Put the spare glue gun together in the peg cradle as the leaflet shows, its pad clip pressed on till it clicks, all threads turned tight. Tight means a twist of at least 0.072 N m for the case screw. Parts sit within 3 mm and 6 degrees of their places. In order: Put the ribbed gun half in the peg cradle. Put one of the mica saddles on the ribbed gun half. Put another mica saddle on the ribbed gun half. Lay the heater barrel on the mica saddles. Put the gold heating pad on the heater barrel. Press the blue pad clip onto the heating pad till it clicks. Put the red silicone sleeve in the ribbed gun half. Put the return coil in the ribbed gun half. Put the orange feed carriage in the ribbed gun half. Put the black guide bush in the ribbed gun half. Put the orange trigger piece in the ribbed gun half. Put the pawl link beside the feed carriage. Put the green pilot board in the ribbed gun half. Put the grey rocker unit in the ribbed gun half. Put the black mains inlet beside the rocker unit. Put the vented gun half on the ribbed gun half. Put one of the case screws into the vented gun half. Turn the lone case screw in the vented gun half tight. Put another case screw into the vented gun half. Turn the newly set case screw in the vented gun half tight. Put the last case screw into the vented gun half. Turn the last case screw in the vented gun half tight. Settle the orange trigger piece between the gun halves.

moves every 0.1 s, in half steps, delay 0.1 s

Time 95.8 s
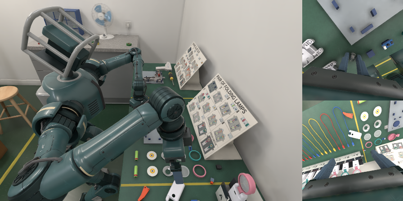C537 R521603316526597498507500600110e445583289 L486671439500600500425500434019e476601512

hold
hold
L500488500
L500474500
L500454503
L504440508500496500500
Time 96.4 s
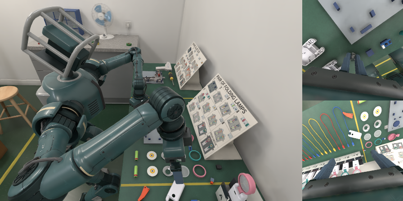C537 R521603316526597498507500600110e445583289 L486668439500600500425500434015e476600512

L510444532500482500500
L520460558500464500500
L530480589500448500500e440498567
L538494611500434500500e427506572
L540500621500428500500e423518571
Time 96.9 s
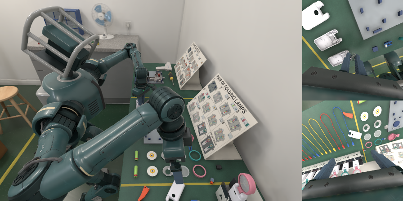C537 R521603316526597498507500600110e445583289 L490657451500600500444500417015e466596522

L542500622502428501500e429520558
L540502624502428501500e432518548
L539502623502428501500
L540500621503430500500
L542500622503430500500
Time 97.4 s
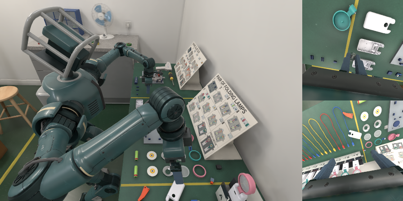C537 R521603316526597498507500600110e445583289 L501657484499600499508499400015e447601537

L542500622501428498500
L540500624501428498500e480504509
L540502621502428501500
L541500620502428501500
L542500622503428500500
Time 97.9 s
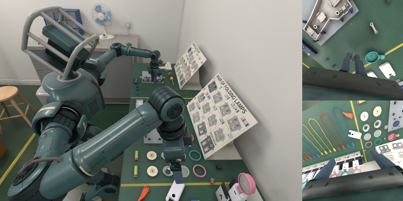C537 R521603316526597498507500600110e445583289 L512657517500600499569499428015e440604541

L542500622501428498500
L543500618501430498500e538492482
L541502611503434500500e547490474
L531504585504450498500
L521514556503466500500
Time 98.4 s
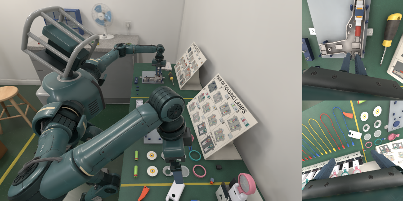C537 R521603316526597498507500600110e445583289 L522657549500600498599500486015e448603537

L513520529503482500500
L508522509
L504514501
L501506498
hold
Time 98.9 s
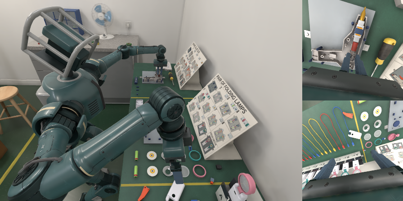C537 R521603316526597498507500600110e445583289 L525661557500600500600500502015e454605534

hold
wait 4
L501500496
L501502493
L499506494
L500512497
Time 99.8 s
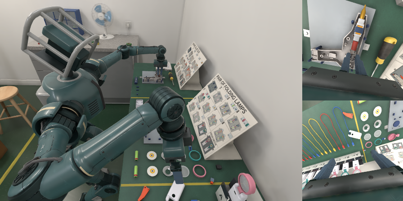C537 R521603316526597498507500600110e445583289 L525661556500600500600500502015e453605534

L500518500498500499500
L500518503
L501514506
L501510508
hold
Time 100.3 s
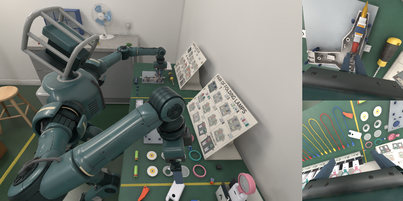C537 R521603316526597498507500600110e445583289 L525665557500600499600500502015e453607535

hold
L500500500
hold
L500500500500500500510
L500500500500500500506
hold
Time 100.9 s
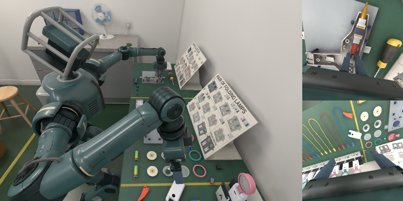C537 R521603316526597498507500600110e445583289 L525666557501600499600499502017e453607535

hold
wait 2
L500488500
L500476497
L503460484500504500500
L507454467499508502509
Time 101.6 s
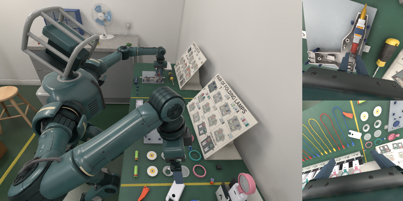C537 R521603316526597498507500600110e445583289 L525664557501600499600499502021e453606535

L516466433500514500500
L525484404500520500500e506480492
L527496385500524500500
L529498376500526500500
L530500375500526500500
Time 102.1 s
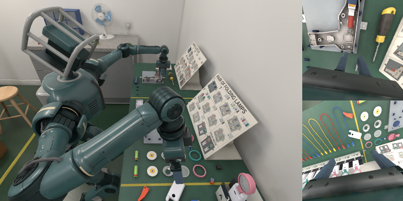C537 R521603316525597498507500600110e445583289 L530656537500600500599499487030e455602533

L529500376499526502500
L529502374499526502500e545490462
L529500374500526500500e547488456
L529498376500526500500e550490448
L530500375498528499500e553494442
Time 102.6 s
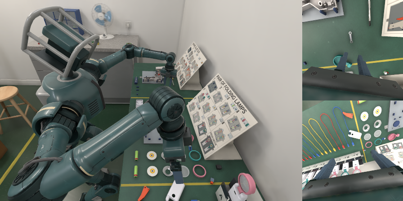C537 R521603316526597498507500600110e445583289 L538656503500600500593500463030e466600524

L530500375498528499500e553498435
L529500376500526500500e554498425
L528500375500526500500e552500418
L529500376500526500500e544500412
L527502385500524500500e538502410
